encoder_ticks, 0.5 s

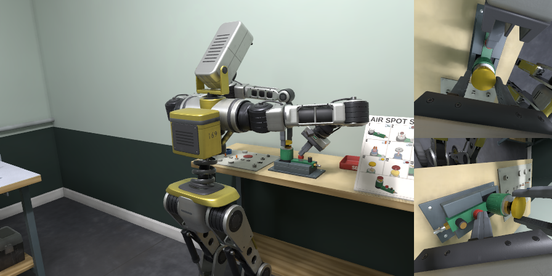R joints 101 69 -114 110 127 -55 20, 389 -195 85, -4 64 -76, -5 76 64, 0. L joints 101 -8 -96 78 102 -85 -2, 386 -120 125, 0 0 -100, -100 -6 0, 53. Torso joints 406. Base. Camera -975 -908 536, 71 67 -23, 67 -74 -6
3194,2835,747,3302,3497,1420,2270,0,3192,1962,953,2931,3208,1081,2021,53,406,0,0,2048

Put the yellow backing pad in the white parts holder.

3178,2827,744,3291,3499,1428,2259,0,3191,1960,953,2926,3208,1080,2017,40,405,0,0,2048
